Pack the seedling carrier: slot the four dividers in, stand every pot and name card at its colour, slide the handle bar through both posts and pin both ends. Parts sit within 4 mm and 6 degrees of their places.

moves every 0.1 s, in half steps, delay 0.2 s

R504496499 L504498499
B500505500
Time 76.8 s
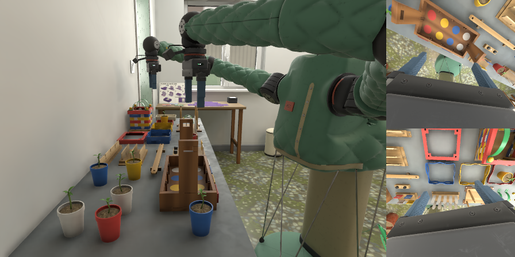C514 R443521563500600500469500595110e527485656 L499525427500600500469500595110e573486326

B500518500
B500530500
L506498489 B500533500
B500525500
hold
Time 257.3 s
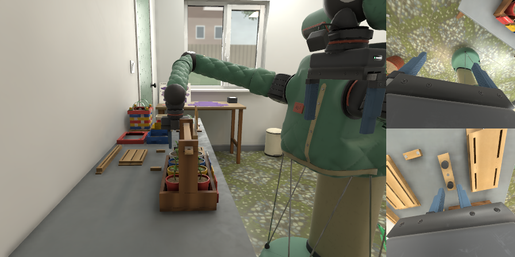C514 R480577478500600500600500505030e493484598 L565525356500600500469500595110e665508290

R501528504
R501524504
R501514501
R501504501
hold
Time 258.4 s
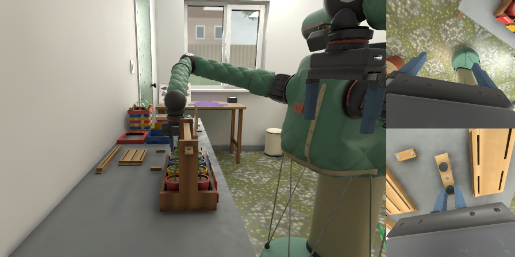C514 R480583478500600500600500505015e492487597 L565525356500600500469500595110e665508290

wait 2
R500476503
R500452500
R500430492e504470490
R498418479e501462479
R493410456e494458458
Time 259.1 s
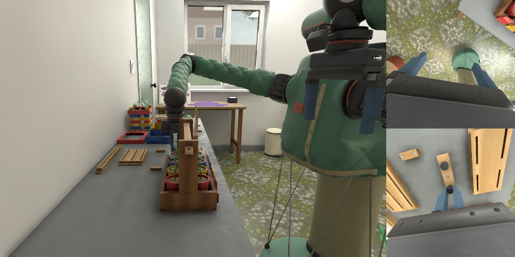C514 R480579477500600500600500505014e493485597 L565525356500600500469500595110e665508290

R490412436e486460438
R487416422e481460422
R487420417e481464417
R487422414e483466412
R488424412e484468408
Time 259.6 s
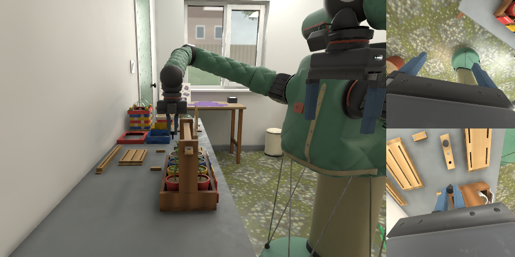C514 R478557465500600500600500505014e492474587 L565525356500600500469500595110e665508290

R490426411e487468405
R492428405e488472401
R499436404e490478400
R508440398e492478394
R516448398e497480393
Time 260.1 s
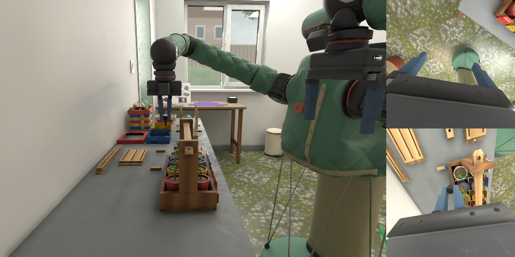C514 R474539441500600500600500505014e490464565 L565525356500600500469500595110e665508290

R525456398e499484390
R535468397e501490388
R542478398e504496388
R552488396e506500385
R556496398e511504387
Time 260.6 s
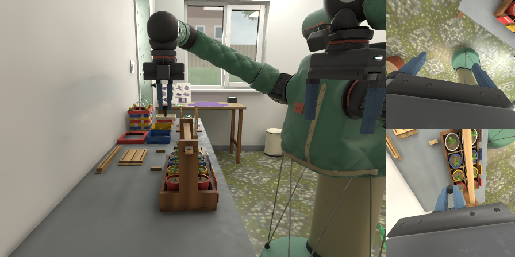C514 R479527414500600500600500505014e490457540 L565525356500600500469500595110e664508290

R557506399e512508385
R555518408e511516392
R545536426e505526409
R529550450e500534432
R515550479e496534459
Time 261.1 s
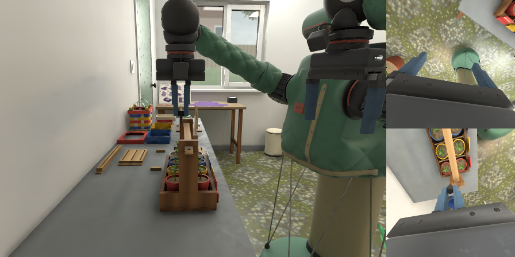C514 R493527387500600501600500506014e493457513 L565525356500600500469500595110e664508290

R507538496e493528476
R503522503e494522483
Re497514486
hold
R501496501
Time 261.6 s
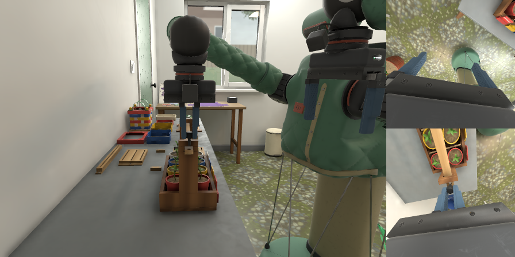C514 R497538380500600500600500505014e493461505 L565525356500600500469500595110e664507290

hold
hold
hold
hold
R501498504
R500498506
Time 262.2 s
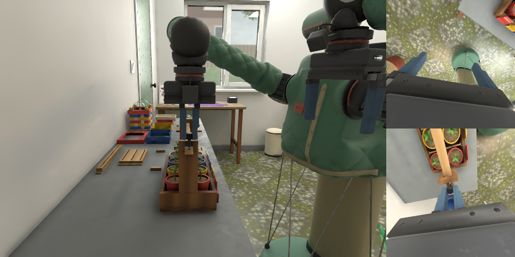C514 R497539380500600500600500505014e493461505 L565525356500600500469500595110e664508290

R499500504
R500500503
R501502501
R503502503
R503502503
R501502504
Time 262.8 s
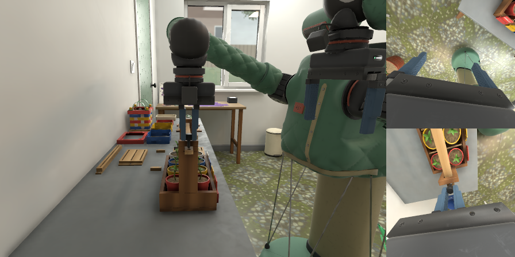C514 R496539380500600500600500505014e493462505 L565525356500600500469500595110e664508290

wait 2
R501496501
hold
R501498501
R503508503
R503518503
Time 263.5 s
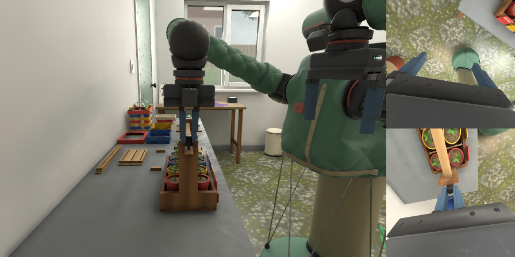C514 R496540380500600500600500505014e492462505 L565525356500600500469500595110e664508290

R501520501
R500514503
R500508503
R501502504500500500512
hold
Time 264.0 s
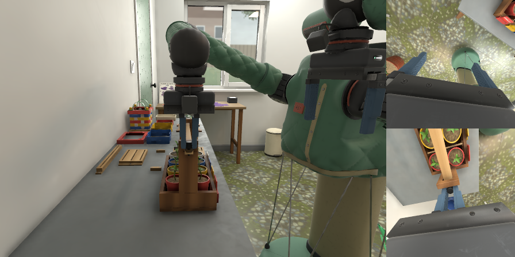C514 R496544380500600500600500505014e492464505 L565525356500600500469500595110e664508290

hold
hold
R501498501
hold
hold
hold
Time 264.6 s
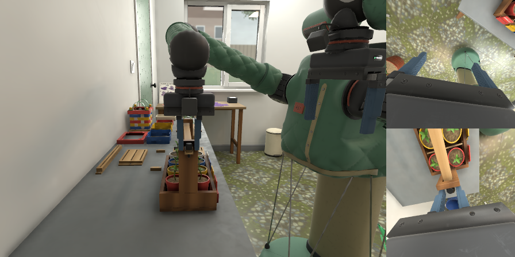C514 R496545380500600500600500505026e491465505 L565525356500600500469500595110e664508290

R501472504
R501446507
R497426525e509474517
R495424551e504470541
R488430581e498474568
R488446598e493482583
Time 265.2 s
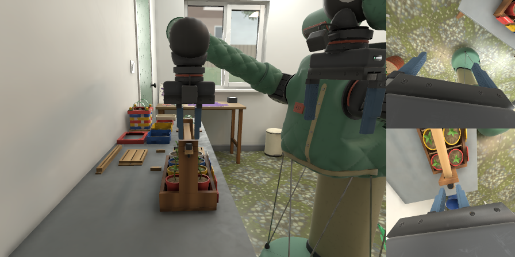C514 R496537382500600500600500506026e493461507 L565525356500600500469500595110e664508290

R485458606e492490591
R484464610e493494595
R484470613e496498598
R485480612e498502596
R485492612e498510596
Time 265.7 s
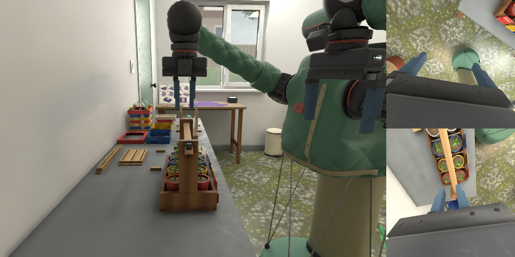C514 R492524406500600500600500505026e492454532 L565525356500600500469500595110e664508290

R484504613e499516598
R484518613e502522598
R485528609e502530592
R486540608e502538592
R486550605e502542586
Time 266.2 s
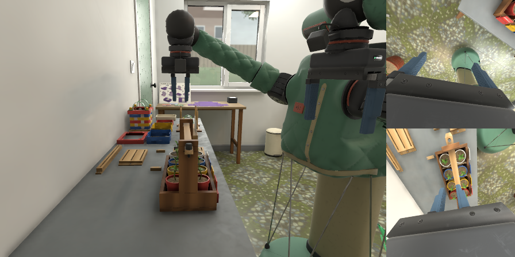C514 R488523434500600500600500506026e493455560 L565525356500600500469500595110e664508290

R486556596e503542579
R486562593e505546575
R488568589e506550571
R488570586e507550569
R488574586e510550569
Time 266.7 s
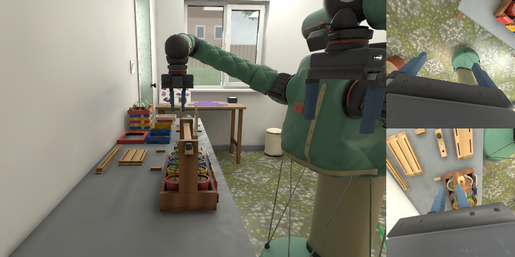C514 R484537460500600500600500505026e495465585 L565525356500600500469500595110e665508290

R489574588e513552569
R489578585e514554565
R489578576e513554558
R490584564e507552541
R495584548e502546527
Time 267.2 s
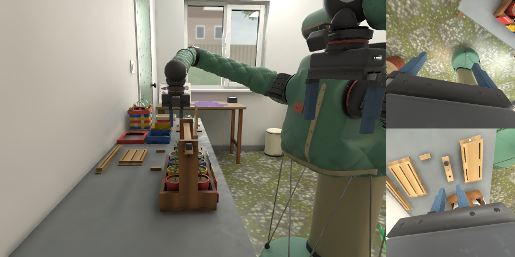C514 R480556482500600500600500505026e499477605 L565525356500600500469500595110e665508290

R497570528e494536509
R500546511e491520497
R500522503e490514490
Re493508493
hold
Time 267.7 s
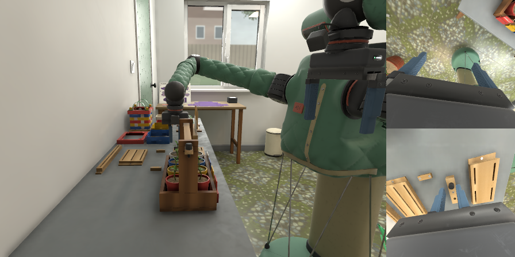C514 R479576492500600500600500506026e501487612 L565525356500600500469500595110e665508290

hold
hold
R503512503
R503524503
R503530503
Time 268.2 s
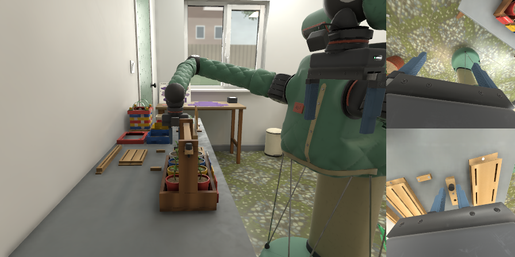C514 R479577492500600500600500505026e500488612 L565525356500600500469500595110e665508290

R503524503
R503514503
hold
hold
R501496501500500500474
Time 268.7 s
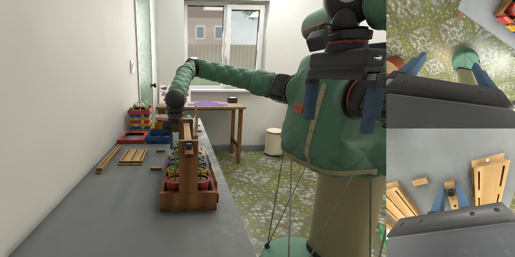C514 R479583492500600500600500505026e499491611 L565525356500600500469500595110e665508290

hold
hold
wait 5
R501478501
R501456501e503482497
R504434496e504470493
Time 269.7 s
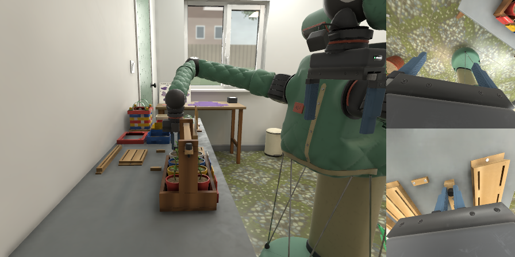C514 R479583492500600500600500505014e499491611 L565525356500600500469500595110e665508290

R507422487e503466489
R514410469e496462476
R520406455e490454462
R522406443e486450449
R524408439e486450444
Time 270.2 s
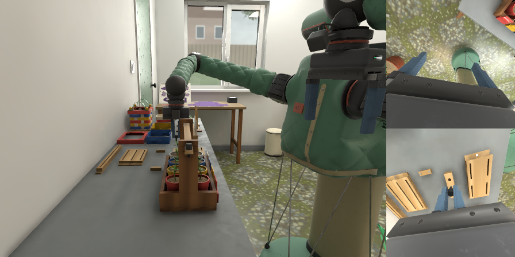C514 R480566489500600500600500505014e501483610 L565525356500600500469500595110e665508290

R525410435e484450436
R528412435e486450435
R529414431e487450431
R528426432e487458428
R525456438e484470431
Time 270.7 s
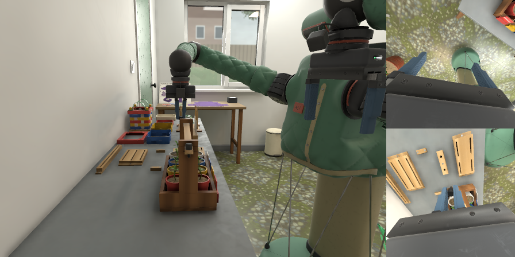C514 R486543472500600501600500505014e498469596 L565525356500600500469500595110e665508290

R521492450e481488442
R511520474
R503528494
R501520504
R501506504
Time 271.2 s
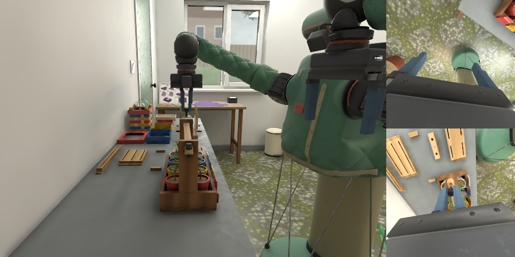C514 R492535458500600501600500506014e496462583 L565525356500600500469500595110e664508290

hold
hold
R501498501
hold
hold
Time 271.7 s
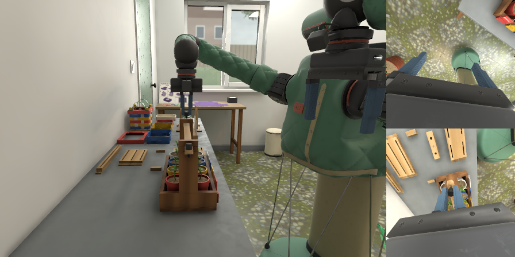C514 R492538458500600500600500505014e495463583 L565525356500600500469500595110e665508290

hold
R501498504
hold
R500500503
R501502501
R501504501
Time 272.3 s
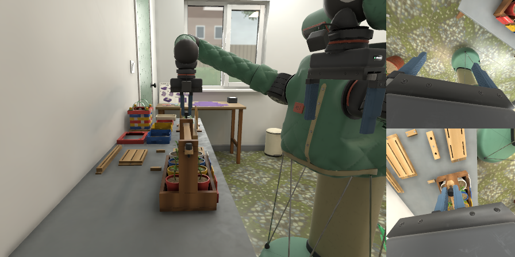C514 R492539458500600500600500505014e495464583 L565525356500600500469500595110e665508290

R503504503
R501502504
R501502504
hold
hold
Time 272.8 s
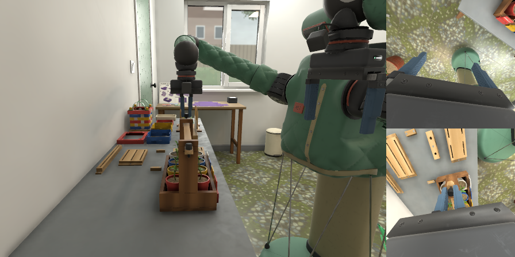C514 R492540458500600500600500505014e495464583 L565525356500600500469500595110e665508290

hold
R501508501
R501518501
R501522501
R500516503
R501508504
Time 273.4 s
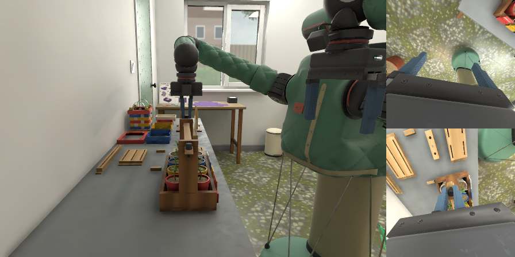C514 R492542458500600500600500505014e494465582 L565525356500600500469500595110e665508290

R503502503500500500512
hold
R501498501
hold
hold
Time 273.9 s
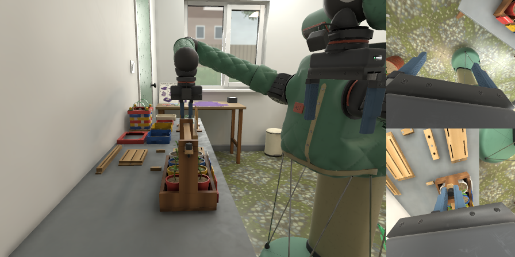C514 R492545458500600501600500506026e493467582 L565525356500600500469500595110e665508290

hold
R501474504e503488494
R504448504e510478499
R524424510e517470506
R548418517500500500504e521468513
R575430526e523468520
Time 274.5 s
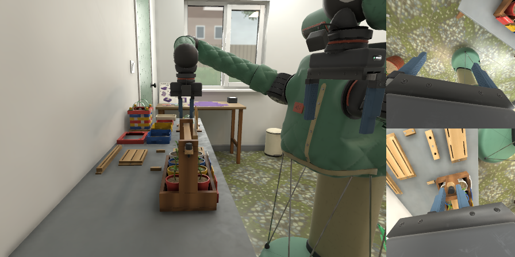C514 R492540458500600500600500505026e495464583 L565525356500600500469500595110e665508290

R592452532e523474523
R589468532e518480518
R574478525e514484514
R544488515
R518496507
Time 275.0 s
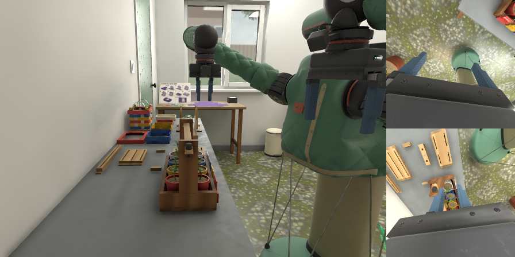C514 R510525464499600500600501505030e502456589 L565525356500600500469500595110e665508290

hold
hold
hold
hold
hold
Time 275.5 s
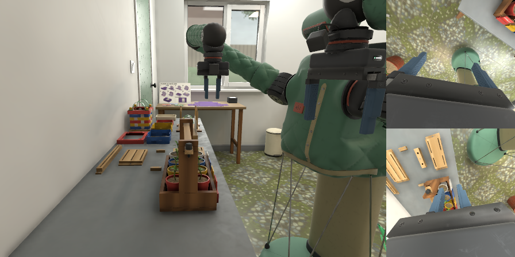C514 R515524466500600501600500505030e503454590 L565525356500600500469500595110e664508290

hold
hold
hold
hold
hold
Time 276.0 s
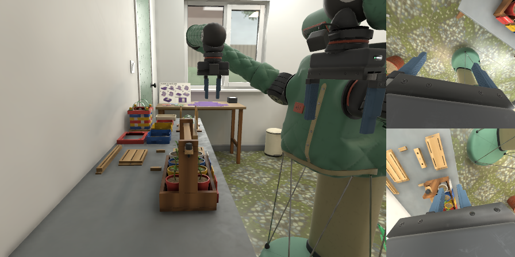C514 R516524466500600501600500505030e503454590 L565525356500600500469500595110e665508290

hold
hold
hold
hold
hold
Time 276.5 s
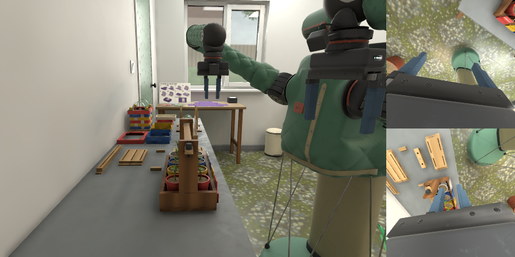C514 R515524466500600501600500505030e503454590 L565525356500600500469500595110e665508290

done
